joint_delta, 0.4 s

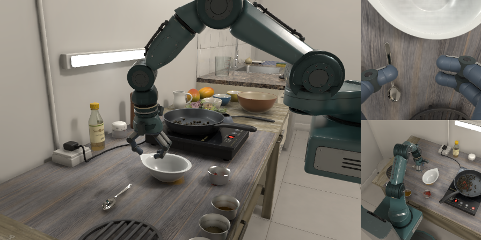R joints -40 26 48 91 -13 43 -165, 535 148 104, 2 -15 -99, -99 -14 0, 36, tips 0 -30 109, 10 21 109, -10 21 109. Torso joints 728. Camera 159 744 426, 42 -86 -30, -90 -44 1

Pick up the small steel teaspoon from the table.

R719251594311659576424487t500510499i500496500m500497500 T501
